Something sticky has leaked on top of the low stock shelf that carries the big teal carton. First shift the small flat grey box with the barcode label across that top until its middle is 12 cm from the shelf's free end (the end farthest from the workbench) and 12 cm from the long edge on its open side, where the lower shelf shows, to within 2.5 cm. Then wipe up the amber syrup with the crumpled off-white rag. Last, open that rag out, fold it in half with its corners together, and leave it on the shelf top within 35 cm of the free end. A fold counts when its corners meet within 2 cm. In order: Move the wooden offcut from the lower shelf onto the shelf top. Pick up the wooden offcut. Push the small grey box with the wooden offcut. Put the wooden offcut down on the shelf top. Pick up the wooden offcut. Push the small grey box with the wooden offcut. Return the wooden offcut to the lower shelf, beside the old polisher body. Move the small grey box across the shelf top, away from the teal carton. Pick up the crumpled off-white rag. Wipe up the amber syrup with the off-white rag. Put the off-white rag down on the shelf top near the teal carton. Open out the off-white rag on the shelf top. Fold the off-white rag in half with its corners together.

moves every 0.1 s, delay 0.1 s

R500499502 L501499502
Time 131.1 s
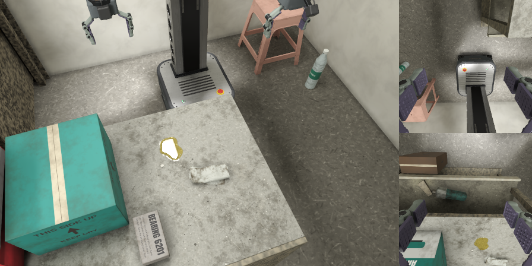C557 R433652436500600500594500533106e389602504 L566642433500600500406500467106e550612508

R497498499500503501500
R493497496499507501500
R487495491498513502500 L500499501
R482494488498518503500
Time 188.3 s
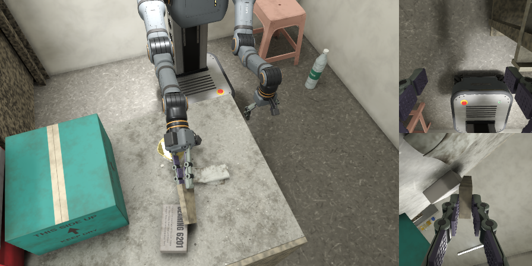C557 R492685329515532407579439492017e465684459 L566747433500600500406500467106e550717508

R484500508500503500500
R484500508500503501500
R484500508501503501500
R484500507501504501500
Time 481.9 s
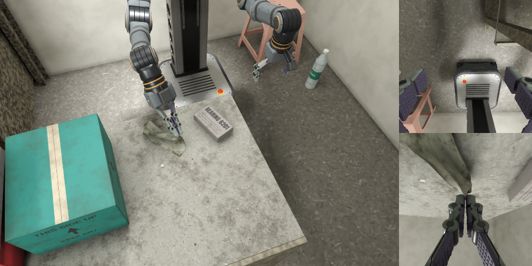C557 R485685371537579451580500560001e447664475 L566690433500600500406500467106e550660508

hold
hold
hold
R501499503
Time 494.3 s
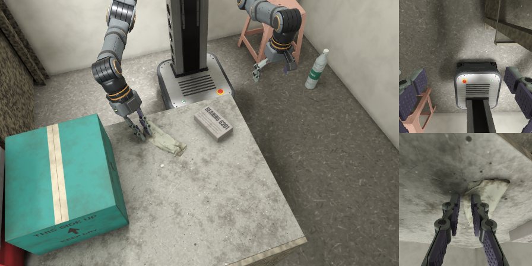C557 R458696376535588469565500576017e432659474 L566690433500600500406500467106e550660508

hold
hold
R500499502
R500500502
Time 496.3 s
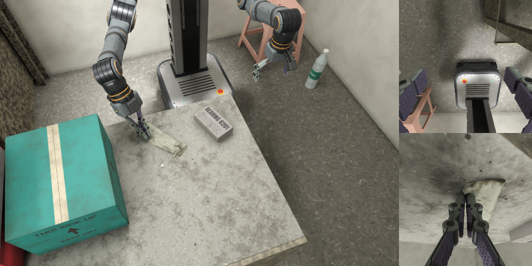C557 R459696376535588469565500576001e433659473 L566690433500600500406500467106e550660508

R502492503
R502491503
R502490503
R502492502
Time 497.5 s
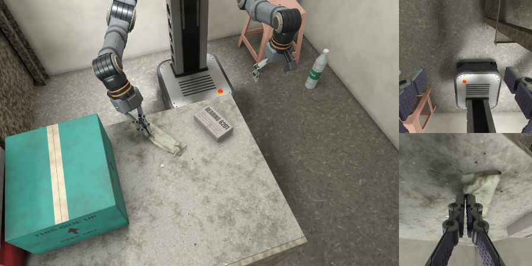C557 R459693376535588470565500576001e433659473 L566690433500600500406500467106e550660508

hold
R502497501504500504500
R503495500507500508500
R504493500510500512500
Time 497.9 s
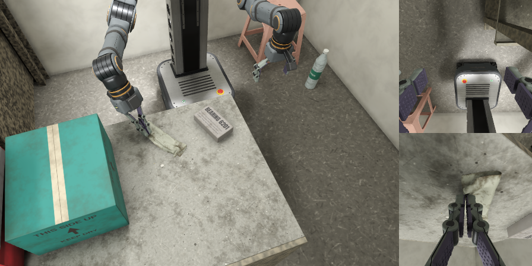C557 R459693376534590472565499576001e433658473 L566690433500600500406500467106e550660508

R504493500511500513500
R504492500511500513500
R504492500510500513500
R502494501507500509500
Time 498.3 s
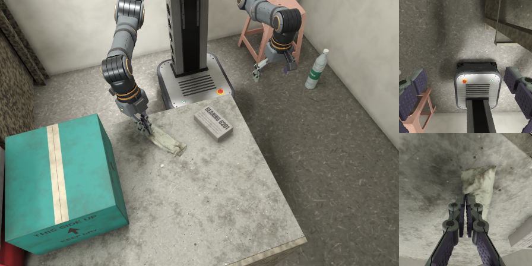C557 R461691375520597484565499576001e443650466 L566690433500600500406500467106e550660508

hold
hold
hold
hold
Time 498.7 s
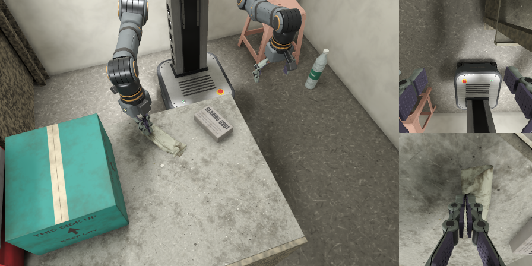C557 R461690375514598489565499576001e447644463 L566690433500600500406500467106e550660508

hold
hold
hold
R500499502
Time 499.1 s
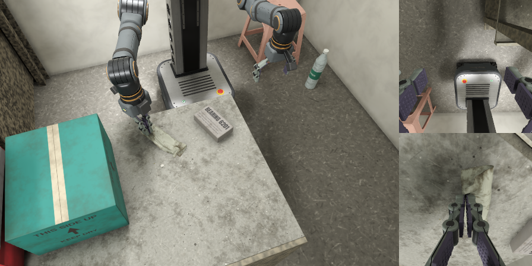C557 R461690375514598489565499576001e447644463 L566690433500600500406500467106e550660508

R498501502
R497502502
R497503501499500501500
R500502500499500500500
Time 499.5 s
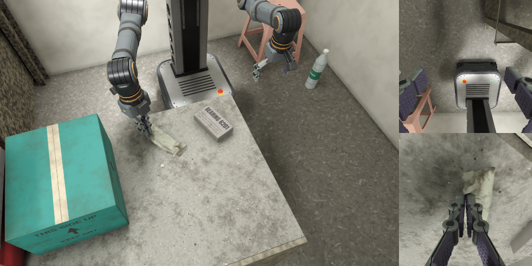C557 R460691375514598489565500576001e447644463 L566690433500600500406500467106e550660508

R502502499498500499500
R504501498498500498500
R504502497497500497500
R505502497497500497500
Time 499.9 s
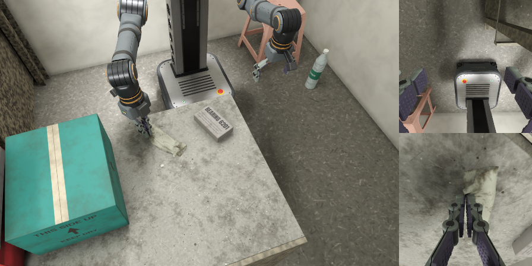C557 R461692374515598487565500576001e447645463 L566690433500600500406500467106e550660508

R505503498497500497500
R504504499
R503504499498500498500
R503503500
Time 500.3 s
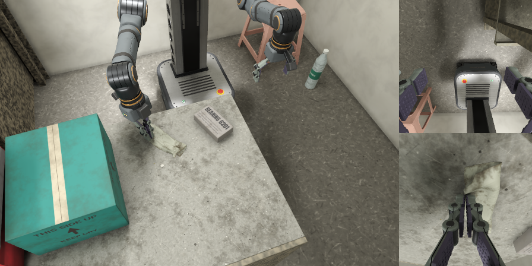C557 R462694373518597484565500576001e447645463 L566690433500600500406500467106e550660508

R502502500
hold
hold
hold
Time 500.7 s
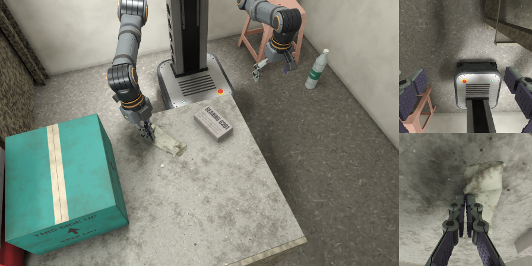C557 R463695372519597483565500576001e447645463 L566690433500600500406500467106e550660508

hold
hold
hold
hold
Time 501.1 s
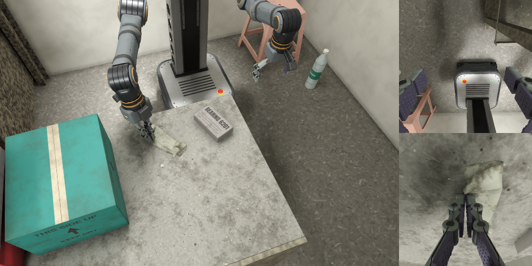C557 R463695372519597483565500576001e447645463 L566690433500600500406500467106e550660508

hold
R501497503
R501494503501501501500
R500492504502501502500
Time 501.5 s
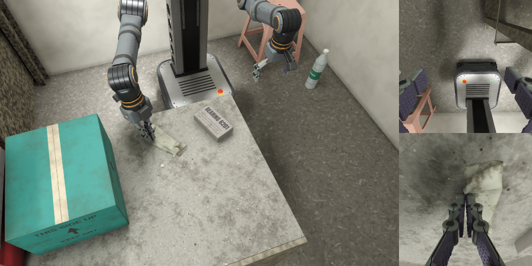C557 R463695372519597483565500576001e447645463 L566690433500600500406500467106e550660508

R500491505
R499492506502500502500
R498493506502500502500
R496495507
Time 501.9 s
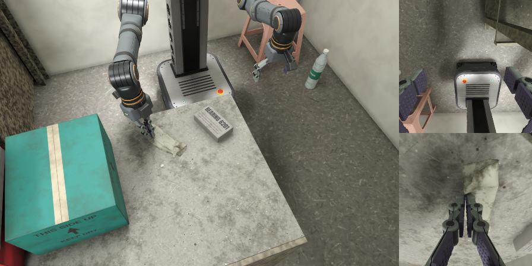C557 R462692373517598485566500575001e447645463 L566690433500600500406500467106e550660508

R495497507501500501500
R494499507501500501500
R494499507
R494499507501500501500
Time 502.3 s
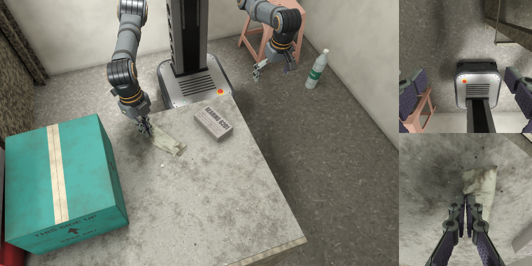C557 R460692375515598487566500575001e446645463 L566690433500600500406500467106e550660508

R495499507
R495498506501500501500
R496498505
hold
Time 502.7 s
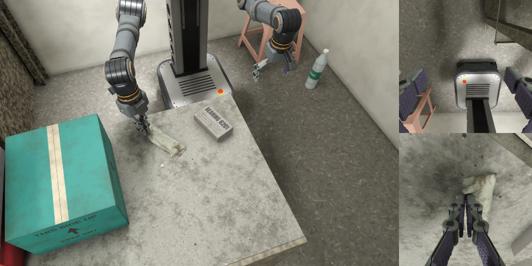C557 R458692376514598488566500576001e445647464 L566690433500600500406500467106e550660508

R499499503500500501500
hold
hold
hold
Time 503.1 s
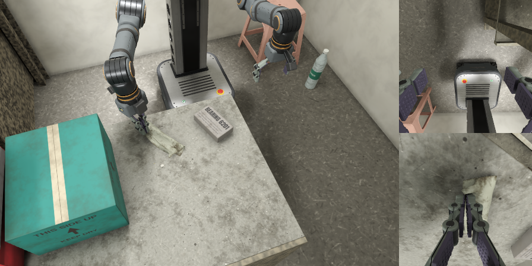C557 R458692377513598488566500576001e445647464 L566690433500600500406500467106e550660508

hold
hold
hold
hold
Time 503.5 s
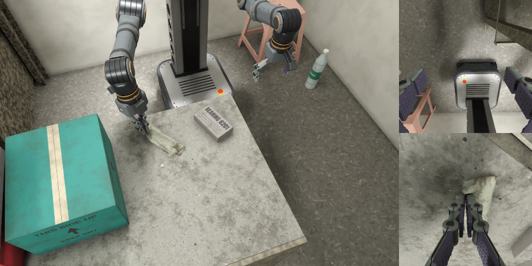C557 R458692377513598488566500576001e445647464 L566690433500600500406500467106e550660508

R500498503
R499498504
R498499505
R497500505
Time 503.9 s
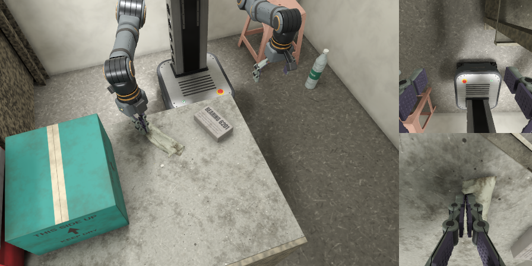C557 R458692377513598488566500576001e444648465 L566690433500600500406500467106e550660508

R498501504
R499502502
R502502501
R503502500
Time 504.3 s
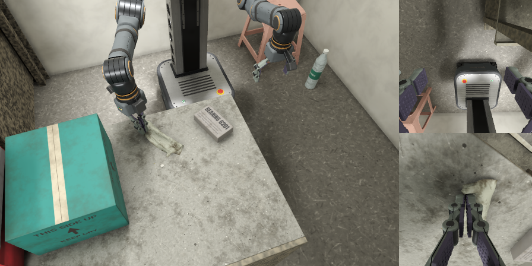C557 R457693378513598488566500575001e444649465 L566690433500600500406500467106e550660508

R503502500
R503502500
R502502500
R503502500
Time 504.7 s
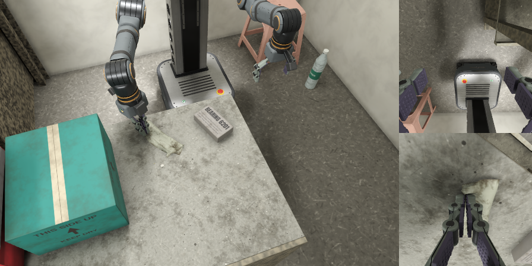C557 R458694377513598488566500576001e444649465 L566690433500600500406500467106e550660508

R502502500
R502501500
hold
hold
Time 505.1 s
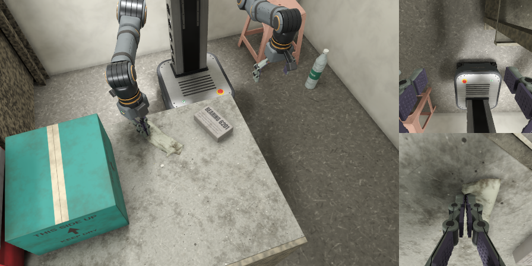C557 R458695377513598488566500576001e445648465 L566690433500600500406500467106e550660508

hold
hold
hold
hold
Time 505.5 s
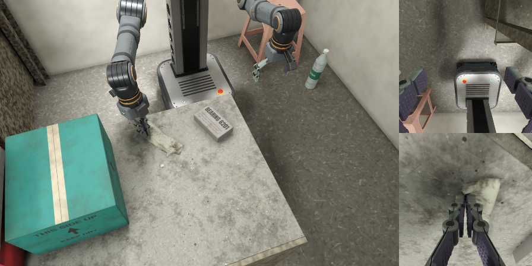C557 R458695377513598488566500576001e445648465 L566690433500600500406500467106e550660508

hold
R500499504
R499499505500499501500
R498499506
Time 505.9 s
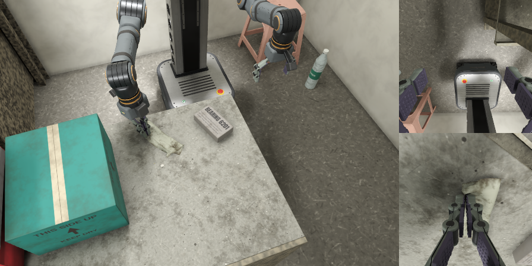C557 R458695377513598488566500576001e445648465 L566690433500600500406500467106e550660508

R497498506
R498498505501500500500
hold
hold
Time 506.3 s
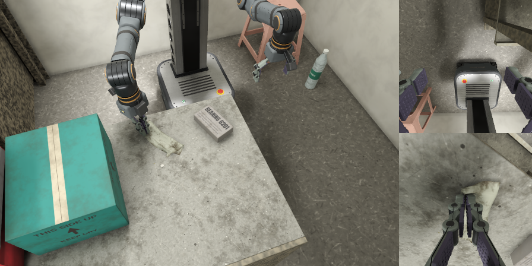C557 R457695378513599489565500576001e444650466 L566690433500600500406500467106e550660508

hold
hold
hold
R500499502499500500519
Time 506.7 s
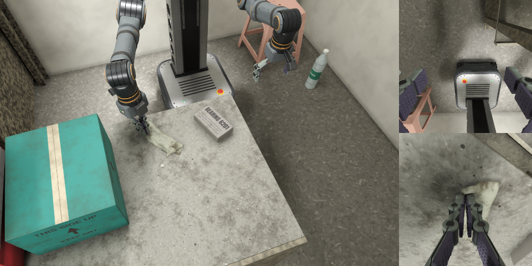C557 R457695378513599489565500576001e444649465 L566690433500600500406500467106e550660508

R500499501499501500500
R499499500
R498498498
R498498498
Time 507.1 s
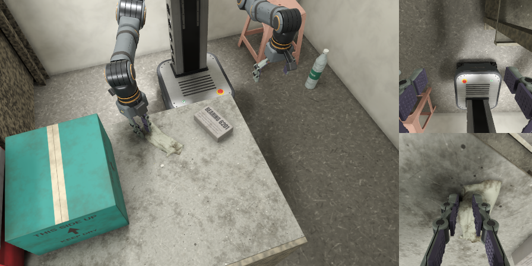C557 R457695378513598488565500576020e444650466 L566690433500600500406500467106e550660508

R498498498
hold
R499498500
hold
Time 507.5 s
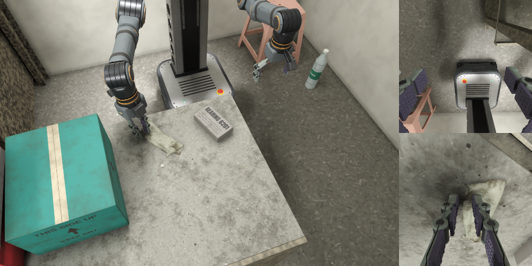C557 R456695377513598489565500576020e444648465 L566690433500600500406500467106e550660508

hold
R500497502
R501496502
R501494502
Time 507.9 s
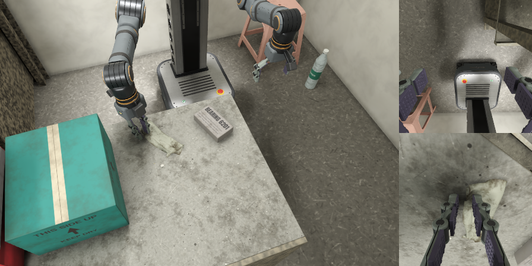C557 R456695377513598488565500576020e444647464 L566690433500600500406500467106e550660508

R501493502
R500491502499500499500
R500489502498500498500
R500487502497500497500
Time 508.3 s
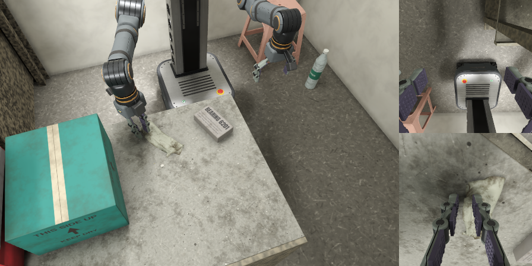C557 R456693377513598488566500576020e444647464 L566690433500600500406500467106e550660508

R501486502497500497500
R501487502497500497500
R500490502498500497500
R500493502
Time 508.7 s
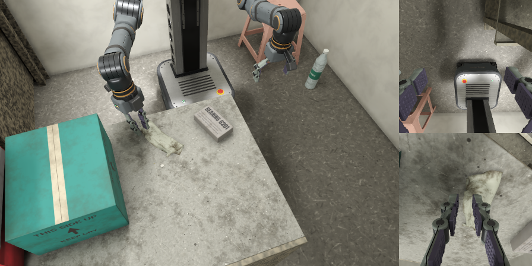C557 R456689377517597484566501576020e442649466 L566690433500600500406500467106e550660508

hold
hold
hold
R507498496497501498500
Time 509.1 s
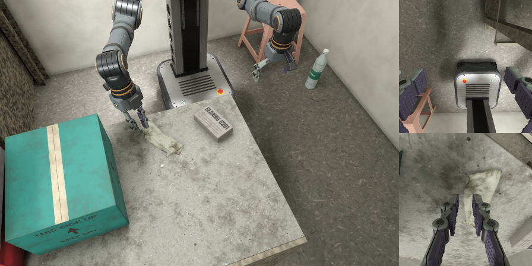C557 R456688377518597484566500575020e441649466 L566690433500600500406500467106e550660508

R513498489494503495500
R521497481491506492500
R525497477490507489500
R527497476488508488500
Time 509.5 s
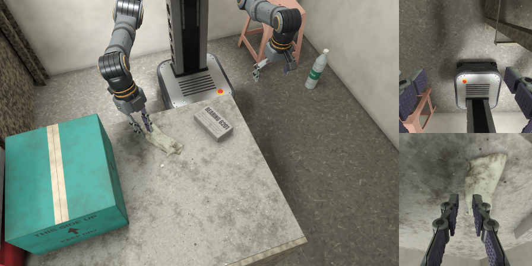C557 R461687372524594476569501572020e442649466 L566690433500600500406500467106e550660508

R525500477488508488500
R523502480490506491500
R520505483494504494500
R517507486496503497500
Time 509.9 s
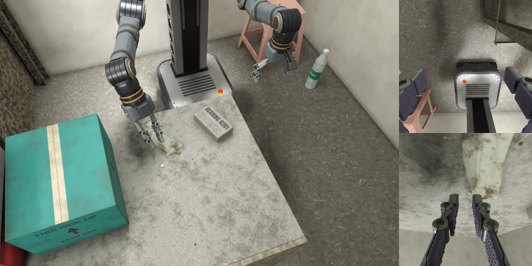C557 R470688364533587463575500566020e444650466 L566690433500600500406500467106e550660508

R515509490497503498500
R512508492497502498500
R509507495497501499500
R506503497498501499500
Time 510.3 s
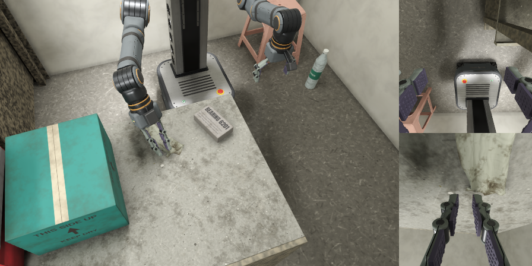C557 R475692359535585459577500564020e448647464 L566690433500600500406500467106e550660508

hold
hold
hold
hold
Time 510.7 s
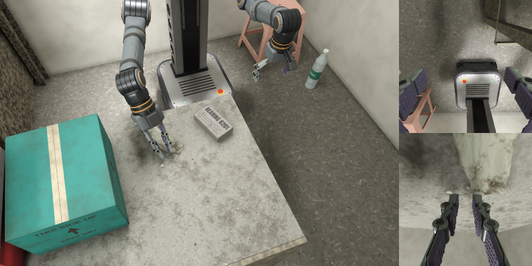C557 R476692358535584458577500564020e449647464 L566690433500600500406500467106e550660508

hold
hold
hold
hold
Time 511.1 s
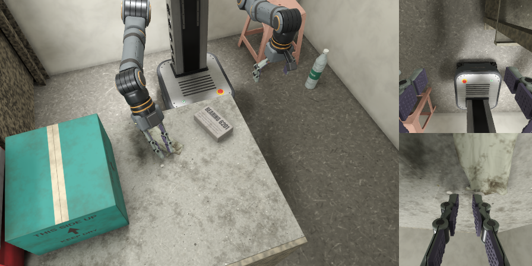C557 R476692358535584458577500564020e449647464 L566690433500600500406500467106e550660508

R500499502
R500501502
R500503502
R500504502
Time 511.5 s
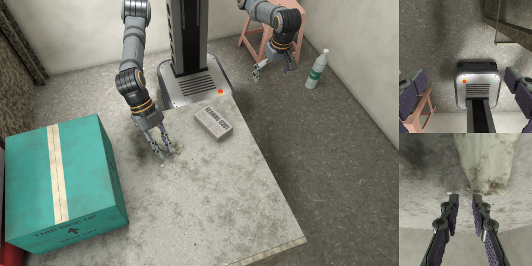C557 R476693358535584458577500564020e449647464 L566690433500600500406500467106e550660508

R500504502
R501504502
R501503502
R501502502
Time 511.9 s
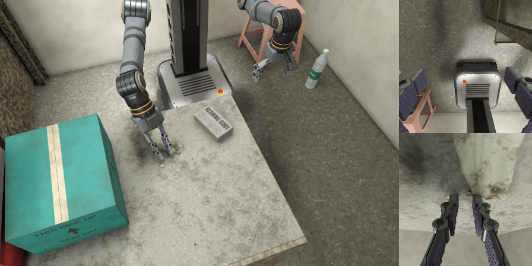C557 R476695358535584458577500564020e449647464 L566690433500600500406500467106e550660508

R500500502
hold
hold
hold
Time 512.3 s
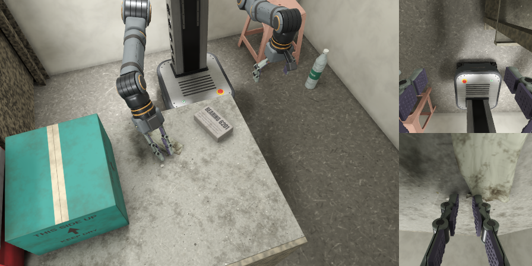C557 R476696358535584458577500564020e449646464 L566690433500600500406500467106e550660508

hold
R500499502
R500500502
R500501502
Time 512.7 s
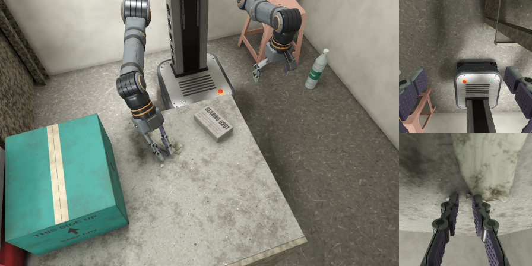C557 R476696358535584458577500564020e449646464 L566690433500600500406500467106e550660508

R501501503500500501479
hold
R503500504
R504500504
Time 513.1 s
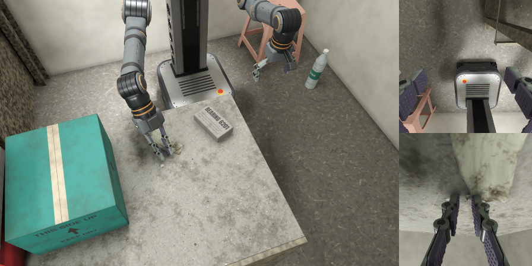C557 R476696358534584458577500564014e449646464 L566690433500600500406500467106e550660508

R505500505
hold
R503500504
hold
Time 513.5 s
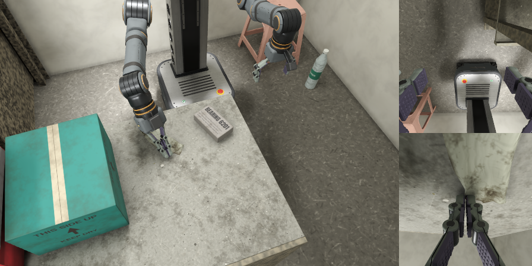C557 R477696359534584458577501563001e450648465 L566690433500600500406500467106e550660508

hold
hold
hold
hold
